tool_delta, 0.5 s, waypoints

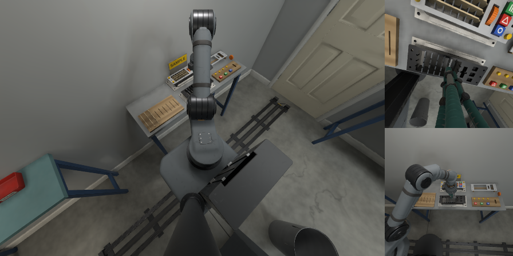R 34 714 711, -1 100 -1, -19 0 98, 7. Base. Camera 799, 0 91 42, 100 0 0

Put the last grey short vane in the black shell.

R488507508500499502493
